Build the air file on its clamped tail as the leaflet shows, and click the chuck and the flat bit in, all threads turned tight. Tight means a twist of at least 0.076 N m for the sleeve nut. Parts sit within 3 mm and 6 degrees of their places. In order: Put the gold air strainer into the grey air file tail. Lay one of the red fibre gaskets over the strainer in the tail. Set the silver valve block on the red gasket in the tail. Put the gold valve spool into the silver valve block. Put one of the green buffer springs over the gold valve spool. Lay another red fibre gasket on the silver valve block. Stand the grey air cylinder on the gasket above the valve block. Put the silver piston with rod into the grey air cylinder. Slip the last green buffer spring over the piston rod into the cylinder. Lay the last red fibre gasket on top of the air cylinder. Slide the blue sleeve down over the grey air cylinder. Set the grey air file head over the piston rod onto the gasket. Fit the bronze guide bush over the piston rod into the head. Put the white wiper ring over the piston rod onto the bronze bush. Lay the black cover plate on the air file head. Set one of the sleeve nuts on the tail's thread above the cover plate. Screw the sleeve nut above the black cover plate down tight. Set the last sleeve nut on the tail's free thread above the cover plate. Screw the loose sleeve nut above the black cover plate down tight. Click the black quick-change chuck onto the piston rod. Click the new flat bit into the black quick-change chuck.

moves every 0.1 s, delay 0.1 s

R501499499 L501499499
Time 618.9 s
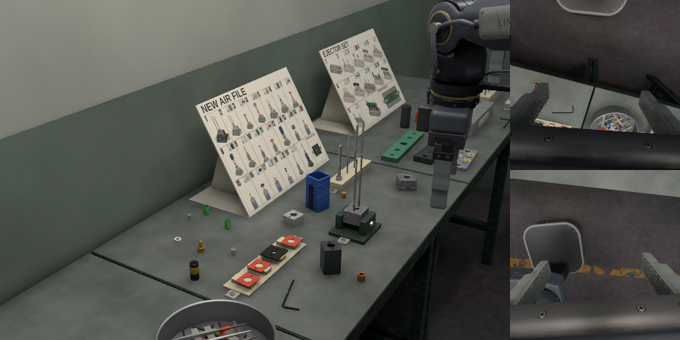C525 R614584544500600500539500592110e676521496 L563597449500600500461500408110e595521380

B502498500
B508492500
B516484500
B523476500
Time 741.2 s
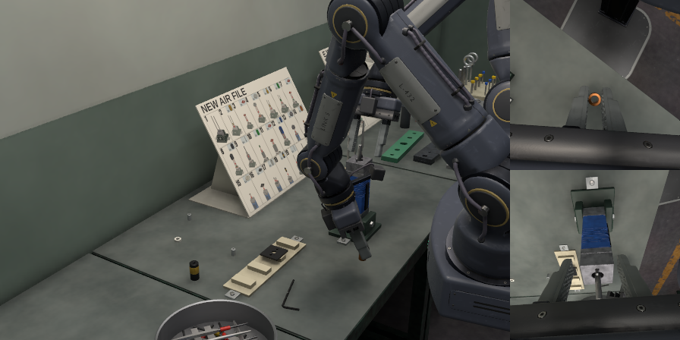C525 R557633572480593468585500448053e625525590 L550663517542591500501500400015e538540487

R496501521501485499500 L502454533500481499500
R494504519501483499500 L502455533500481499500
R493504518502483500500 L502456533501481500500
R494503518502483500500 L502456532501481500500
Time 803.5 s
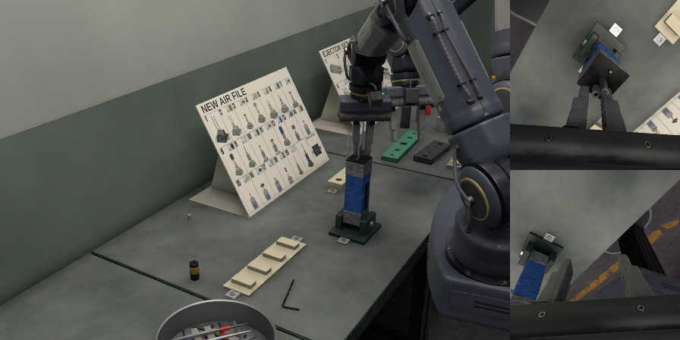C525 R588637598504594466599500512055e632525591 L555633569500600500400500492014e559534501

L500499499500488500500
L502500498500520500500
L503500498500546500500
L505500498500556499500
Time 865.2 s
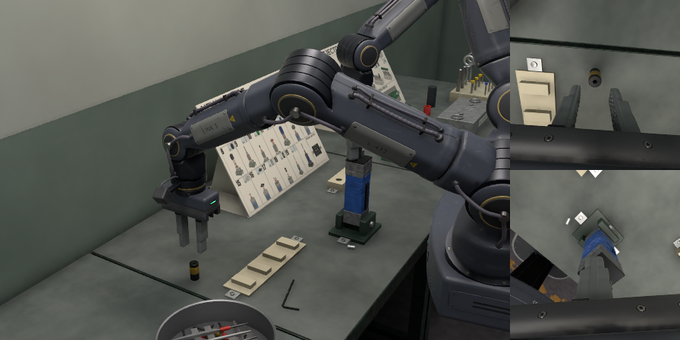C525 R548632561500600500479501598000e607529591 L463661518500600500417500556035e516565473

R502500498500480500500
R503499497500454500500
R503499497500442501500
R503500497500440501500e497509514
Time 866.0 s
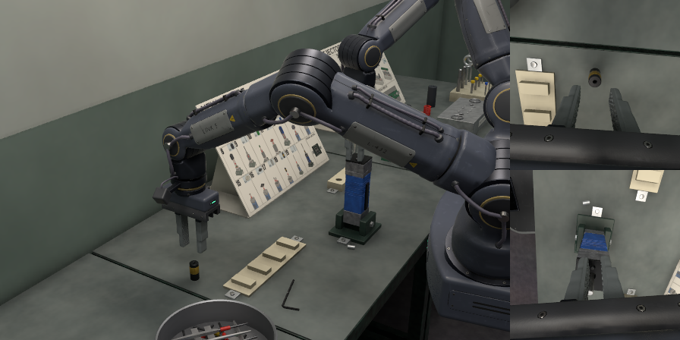C525 R550632560500600499403500524014e606533597 L463661518500600500417500556035e516565473

R503500500500465500500
R502499500500484500500
hold
hold
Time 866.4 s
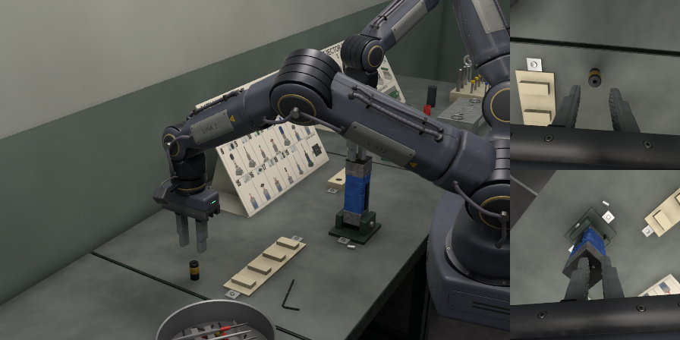C525 R551632560500600499405500470013e606535600 L463661518500600500417500556035e516565473

hold
hold
hold
R501500499500500501514
hold
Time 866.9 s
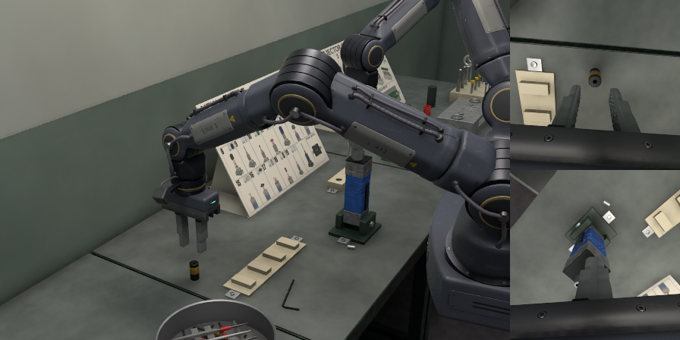C525 R551632560500600500405500470000e606535600 L463661518500600500417500556035e516565473

hold
hold
hold
hold
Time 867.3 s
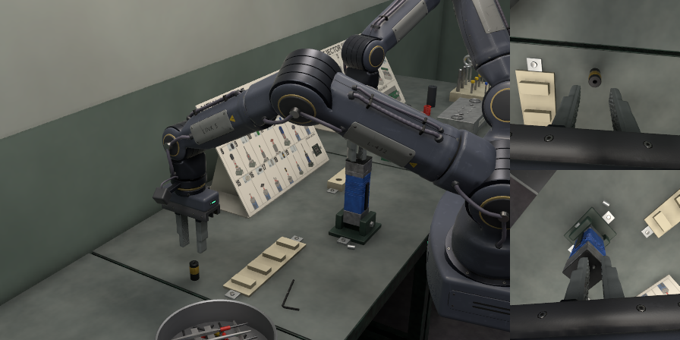C525 R551632560500600500405500470014e607535600 L463661518500600500417500556035e516565473

R500499501500505500500
R500500501500514500500
R500500501500516500486
hold
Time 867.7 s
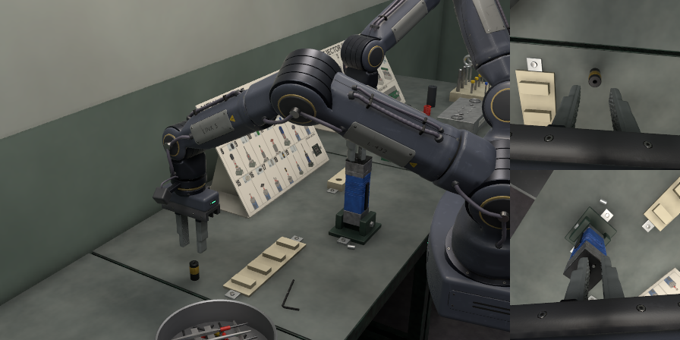C525 R551632560500600500402500482014e607535600 L463661518500600500417500556035e516565473

R500499500500502500500
hold
hold
hold
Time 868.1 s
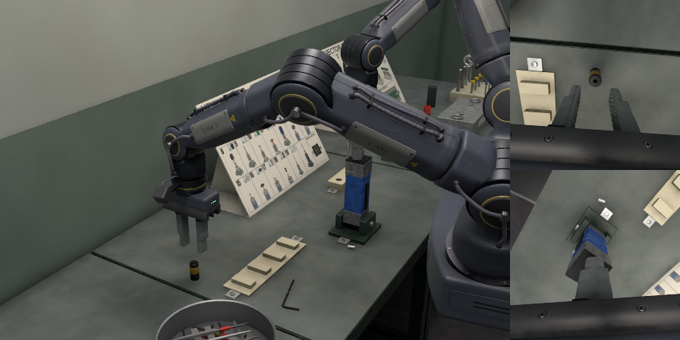C525 R551632561500600500401500486000e607534599 L463661518500600500417500556035e516565473

R500500499500511500500
R500500499500530500500
R499500500500543500500e499496494
R499500500500548500500
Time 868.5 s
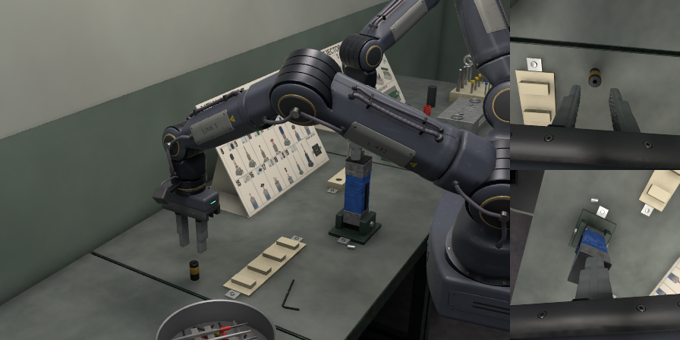C525 R550632560500600500401500516000e607533598 L463661518500600500417500556035e516565473

R499500500500548500500
R499500500500548500500
R500500501500549500500
R500500502500548500500
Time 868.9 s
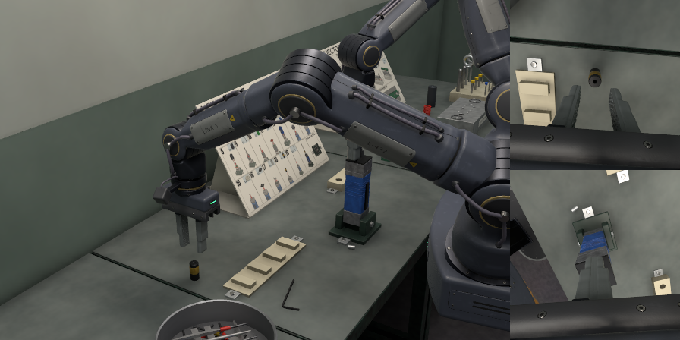C525 R549632561500600500438500578000e607531594 L463661518500600500417500556035e516565473

R500500501500537500500
R500500500500517500500
R501500500500504500500
hold
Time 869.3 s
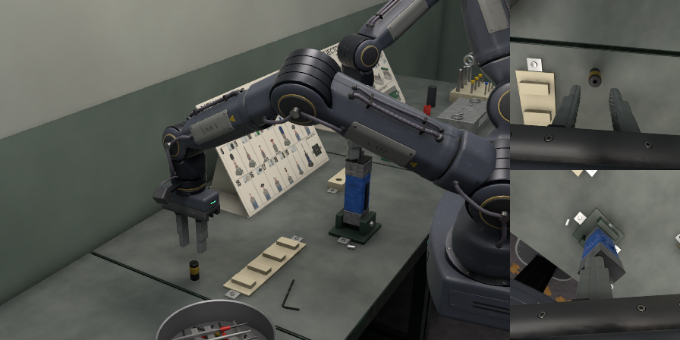C525 R549632561500600500476500597000e607529591 L463661518500600500417500556035e516565473

hold
hold
R501500500500500500514
hold
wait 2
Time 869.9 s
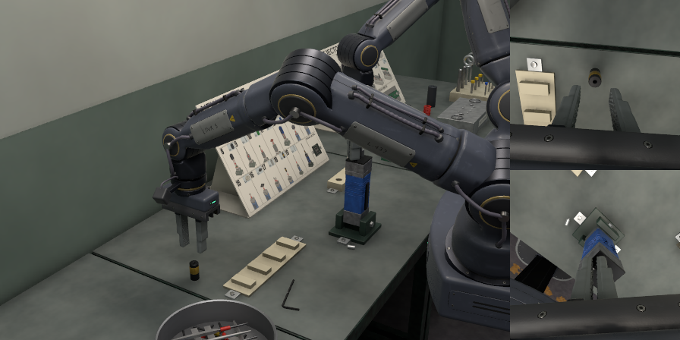C525 R549632562500600500476500597012e607529591 L463661518500600500417500556035e516565473

R501500499500496500500
R501500498500476501500
R502499498500454501500
R503499498500444500500e497509513
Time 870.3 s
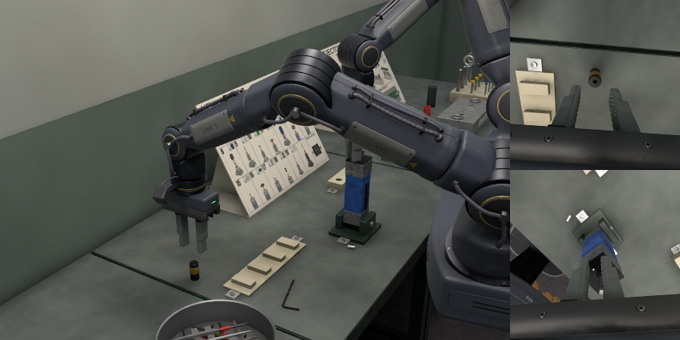C525 R549632561500600500453500588014e607530591 L463661518500600500417500556035e516565473

R503500498500446500486
R502500499500467500500
hold
R501499499500498500500
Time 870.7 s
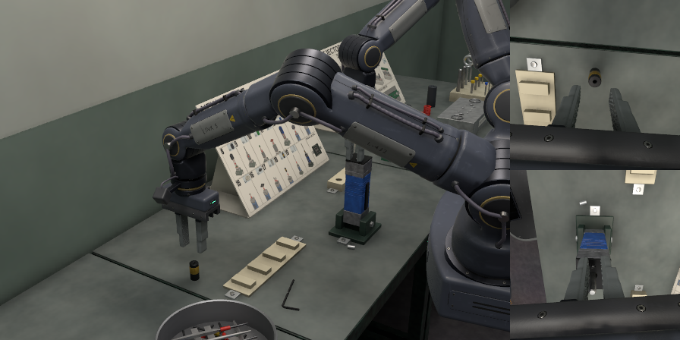C525 R550632561500600500410501544014e607532596 L463661518500600500417500556035e516565473

hold
hold
R498499501500503501500
R498499501500517501500
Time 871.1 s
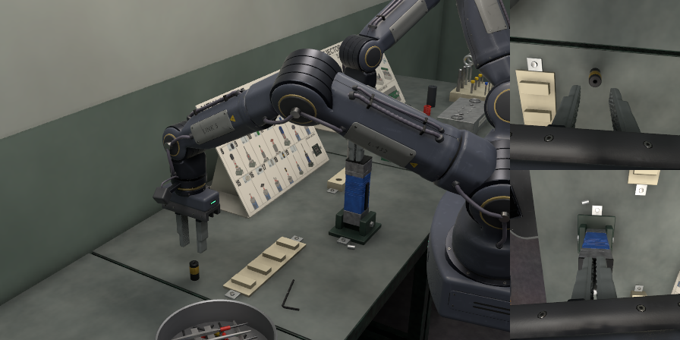C525 R550632560501600499410501544003e606532596 L463661518500600500417500556035e516565473

R497499501501531501500
R497499502501537501500
R497499502500540501500
R497499502500541501500
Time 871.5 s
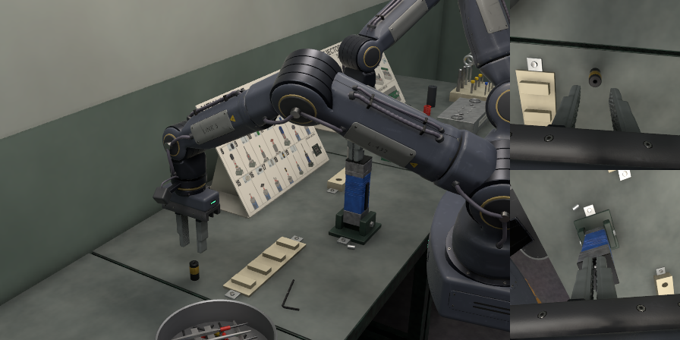C525 R550632561501600500437501578004e607531593 L463661518500600500417500556035e516565473

R497499502501537501500
R497499501501524502500
R497499501500509502500
hold
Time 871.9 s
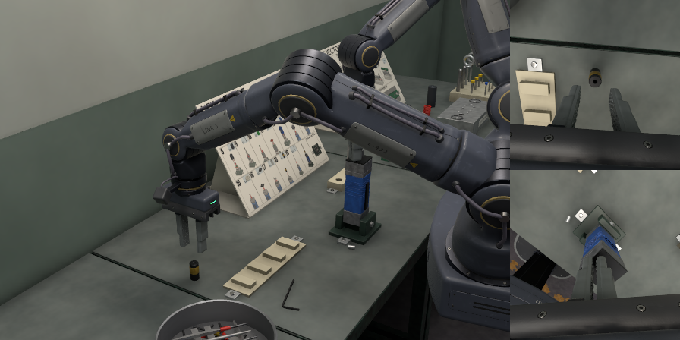C525 R550632561501600500474501597004e607529591 L463661518500600500417500556035e516565473

hold
R497499501500502501510
hold
R497499501501501502500
hold
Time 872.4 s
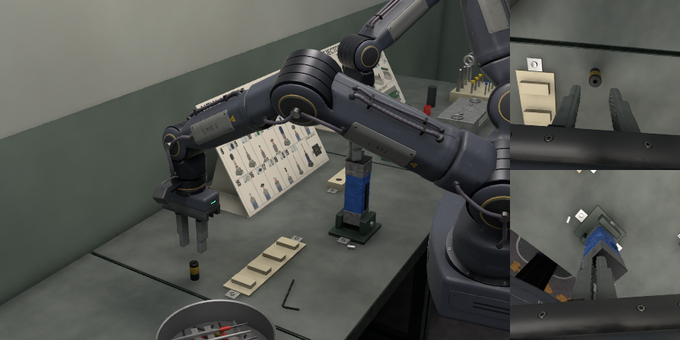C525 R550632561502600499475501597003e607529591 L463661518500600500417500556035e516565473

hold
hold
R502499499500487500500
R501500498500464500500e497506510
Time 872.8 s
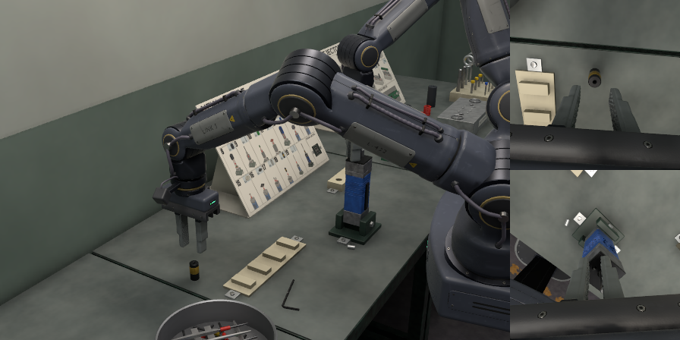C525 R549632561500600500476500597014e607529590 L463661518500600500417500556035e516565473

R501500498500448500500
R502500498500443500500
R503499498500455500486
R502499499500479500500
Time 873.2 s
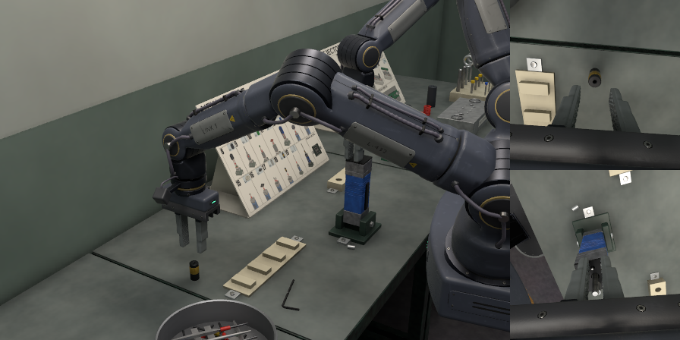C525 R549632561500600500420500560014e606532595 L463661518500600500417500556035e516565473

hold
hold
hold
hold
